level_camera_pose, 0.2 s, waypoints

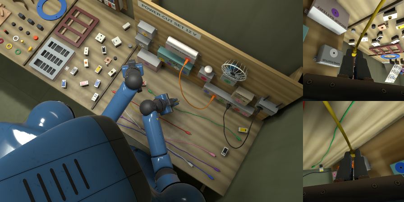R 106 1416 398, 60 73 32, -32 -15 94, 10. L -108 1311 567, -10 73 68, -99 -1 -14, 10. Base. Camera 1530, -1 96 27, 100 1 0
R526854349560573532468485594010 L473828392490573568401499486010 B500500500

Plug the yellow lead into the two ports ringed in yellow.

R519850357554573543454482587000 L474820394500572569400499501000
